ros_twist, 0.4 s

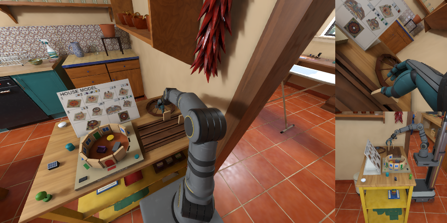R 561 -93 122, 2 0 -100, 100 -2 2, 28, tips 13 19 105, 18 60 105, 4 59 105. Base. Camera 16 122 613, 68 -33 -65, -43 -90 0

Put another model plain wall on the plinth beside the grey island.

twist: {linear: {x: -0.006, y: -0.065, z: 0.000}, angular: {x: 0.02, y: 0.00, z: 0.07}}
gripper: {position: 0.028}
thumb: {thumb_x: 0.000, thumb_y: 0.000, thumb_z: 0.000}
index: {index_x: 0.000, index_y: 0.000, index_z: 0.000}
middle: {middle_x: 0.000, middle_y: 0.000, middle_z: 0.000}
cmd_vel: {linear: {x: 0.000, y: 0.000}, angular: {z: 0.000}}
